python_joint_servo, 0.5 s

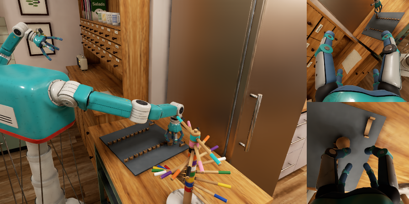R joints 31 71 -39 55 -97 75 -46, 414 -660 895, 0 0 -100, -86 -51 0, 46, tips 0 -30 122, 30 0 122, 0 29 122, -30 0 122. L joints 71 68 -12 128 -77 76 -56, 360 146 1378, 43 -72 -55, -80 -59 14, 126, tips 0 73 123, 73 0 123, 0 -73 123, -73 0 123. Torso joints 545. Base. Camera -629 -966 1628, 84 36 -41, 40 -91 2
right.servo_j([0.542, 1.243, -0.674, 0.953, -1.690, 1.308, -0.798])
right.gripper.move(0.046)
right.move_thumb(0.000, -0.030, 0.122)
right.move_index(0.030, 0.000, 0.122)
right.move_middle(0.000, 0.029, 0.122)
right.move_ring(-0.030, 0.000, 0.122)
left.servo_j([1.231, 1.181, -0.211, 2.237, -1.340, 1.324, -0.971])
left.gripper.move(0.126)
left.move_thumb(0.000, 0.073, 0.123)
left.move_index(0.073, 0.000, 0.123)
left.move_middle(0.000, -0.073, 0.123)
left.move_ring(-0.073, 0.000, 0.123)
torso.move(0.545)
base.move(0.000, 0.000, 0.000)

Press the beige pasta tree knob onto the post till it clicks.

right.servo_j([0.587, 1.201, -0.692, 0.945, -1.710, 1.316, -0.812])
right.gripper.move(0.053)
right.move_thumb(0.000, -0.033, 0.123)
right.move_index(0.033, 0.000, 0.124)
right.move_middle(0.000, 0.033, 0.123)
right.move_ring(-0.033, 0.000, 0.124)
